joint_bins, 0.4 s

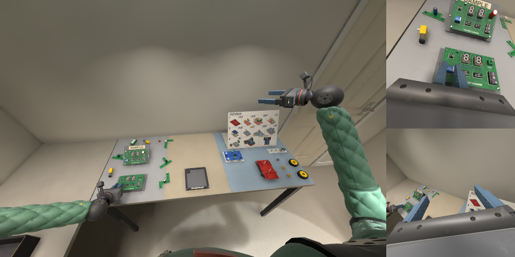R joints 8 47 20 126 -99 66 -14, 676 -432 532, 74 58 -34, 61 -79 -1, 110. L joints 61 72 -121 121 -29 -54 -63, 551 410 41, 81 -1 -59, -2 -100 0, 19. Torso joints 924. Base. Camera 143 -8 840, 74 -8 -67, -11 -99 0

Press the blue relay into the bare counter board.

128 128 128 128 128 128 128 255 129 128 128 128 130 128 127 78 128 128 128 128
